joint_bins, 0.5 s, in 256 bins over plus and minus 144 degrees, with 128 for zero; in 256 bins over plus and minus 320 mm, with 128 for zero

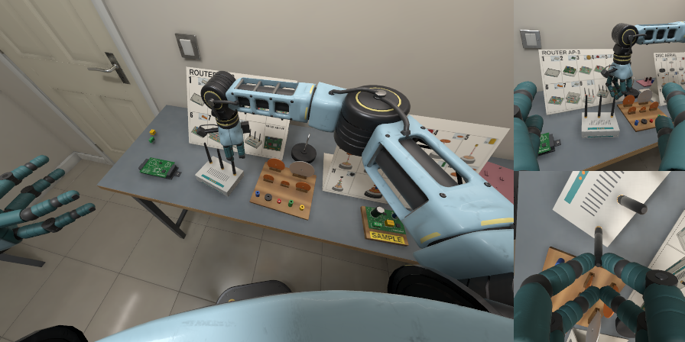R joints 89 5 -96 65 -91 89 -118, 522 -3 1000, 0 -9 -100, 100 -3 0, 3, tips 19 -11 131, 19 9 131, -19 7 131, -19 -6 131. L joints -28 16 59 140 -64 77 -134, 339 303 1181, 71 -70 -7, -70 -71 7, 112, tips 19 66 131, 19 -66 131, -19 -66 131, -19 66 131. Torso joints 768. Base. Camera 125 -9 1457, 57 -8 -81, -14 -99 0

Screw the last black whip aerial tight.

127 128 130 128 131 128 181 0 128 128 128 128 128 128 128 128 128 128 128 128 128 128 128 128 128 128 128 255 128 128 128 128 128 128 128 128 128 128 128 128 128 128 128 128
